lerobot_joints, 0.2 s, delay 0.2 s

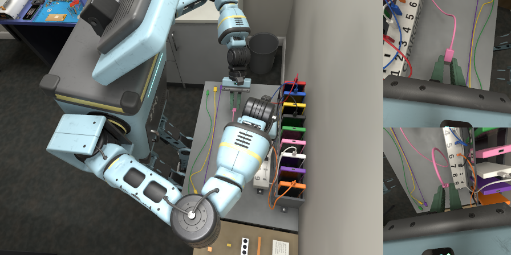R joints 109 29 -95 105 95 -82 -14, 434 -80 236, 0 9 -100, 100 0 0, 11. L joints 94 57 -112 123 89 -33 -33, 342 131 97, 0 -62 -79, -100 0 0, 14. Torso joints 491. Base. Camera 425 -454 1025, -23 44 -87, 97 20 -16
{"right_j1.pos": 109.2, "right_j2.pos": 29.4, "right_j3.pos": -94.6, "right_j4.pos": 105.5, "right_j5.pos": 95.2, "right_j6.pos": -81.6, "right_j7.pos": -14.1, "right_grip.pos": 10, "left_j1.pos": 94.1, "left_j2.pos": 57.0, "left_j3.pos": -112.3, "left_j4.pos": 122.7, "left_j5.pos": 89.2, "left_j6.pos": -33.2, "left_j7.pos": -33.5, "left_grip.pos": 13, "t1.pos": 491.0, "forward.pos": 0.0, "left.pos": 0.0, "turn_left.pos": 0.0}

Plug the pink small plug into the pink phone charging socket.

{"right_j1.pos": 103.1, "right_j2.pos": 29.1, "right_j3.pos": -85.9, "right_j4.pos": 88.6, "right_j5.pos": 100.6, "right_j6.pos": -74.1, "right_j7.pos": -31.7, "right_grip.pos": 0, "left_j1.pos": 85.7, "left_j2.pos": 51.6, "left_j3.pos": -105.9, "left_j4.pos": 115.4, "left_j5.pos": 101.7, "left_j6.pos": -25.4, "left_j7.pos": -47.3, "left_grip.pos": 0, "t1.pos": 491.0, "forward.pos": 0.2, "left.pos": 0.0, "turn_left.pos": 0.0}
